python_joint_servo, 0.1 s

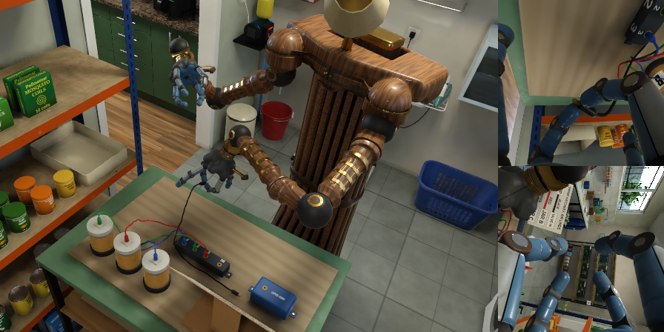R joints 89 46 -47 132 118 -80 20, 491 -318 534, 45 87 -23, 70 -18 69, 56, tips 0 -38 179, 38 0 179, 0 38 179, -38 0 179. L joints 15 79 -94 120 56 -80 0, 530 -179 214, 30 -29 -91, 33 92 -19, 8, tips 0 13 162, 116 0 177, 0 -15 161, -116 0 177. Torso joints 440. Base. Camera 1339 731 1364, -58 -50 -65, -71 69 11
right.servo_j([1.549, 0.799, -0.815, 2.304, 2.057, -1.403, 0.347])
right.gripper.move(0.056)
right.move_thumb(0.000, -0.038, 0.179)
right.move_index(0.038, 0.000, 0.179)
right.move_middle(0.000, 0.038, 0.179)
right.move_ring(-0.038, 0.000, 0.179)
left.servo_j([0.261, 1.378, -1.649, 2.100, 0.981, -1.396, -0.006])
left.gripper.move(0.008)
left.move_thumb(0.000, 0.013, 0.162)
left.move_index(0.116, 0.000, 0.177)
left.move_middle(0.000, -0.015, 0.161)
left.move_ring(-0.116, 0.000, 0.177)
torso.move(0.440)
base.move(0.000, 0.000, 0.000)

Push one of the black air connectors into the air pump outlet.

left.servo_j([0.286, 1.445, -1.599, 2.089, 1.133, -1.358, -0.264])
left.gripper.move(0.000)
left.move_thumb(0.000, 0.006, 0.157)
left.move_index(0.115, 0.000, 0.177)
left.move_middle(0.000, -0.005, 0.154)
